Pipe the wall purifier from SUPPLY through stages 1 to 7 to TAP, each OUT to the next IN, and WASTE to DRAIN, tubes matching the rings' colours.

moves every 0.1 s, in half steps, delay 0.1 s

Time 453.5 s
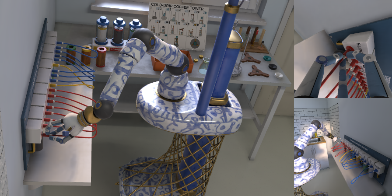C536 R445770533425566502459450576008t500491646i515510644m492503647e521686594

R467512501
R468512503i483488491m528489480
R466512504
hold
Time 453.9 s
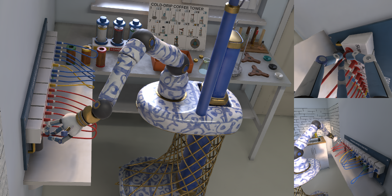C536 R444770533425566502458450576008t500491646i512509641m490500647e521687594

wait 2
R466510506
R465510508502502500500
R463510509
hold
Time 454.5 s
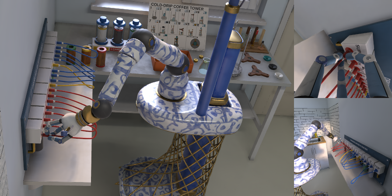C536 R443770533425566502458450575008t500490646i512509641m489499647e521687594

R463510507
hold
hold
R461508509
R460508511
